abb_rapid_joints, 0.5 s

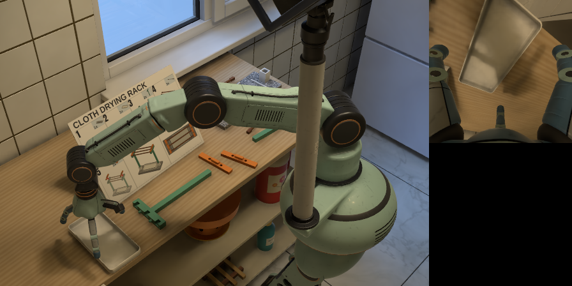R joints -55 65 53 -3 58 -31, 378 561 77, 0 2 -100, 4 100 2, 142, tips 0 -95 139, 82 48 139, -82 47 138. Torso joints 317. Base. Camera -539 1035 1289, 51 -54 -67, -73 -69 0
MoveAbsJ [-55.0,65.2,53.0,-3.1,58.4,-31.3], vmax, fine, tool0;
g_MoveTo 142.1;
Set_thumb [0.0,-95.0,138.7];
Set_index [82.1,47.7,138.8];
Set_middle [-82.0,47.3,138.4];
Set_torso [316.9];
Set_base [0.0,0.0,0.0];

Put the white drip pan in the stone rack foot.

MoveAbsJ [-54.9,70.1,51.5,-3.2,54.7,-31.1], vmax, fine, tool0;
Set_thumb [0.0,-95.0,138.2];
Set_index [82.1,47.6,138.9];
Set_middle [-81.8,47.9,138.6];
Set_base [-0.3,-0.2,0.0];
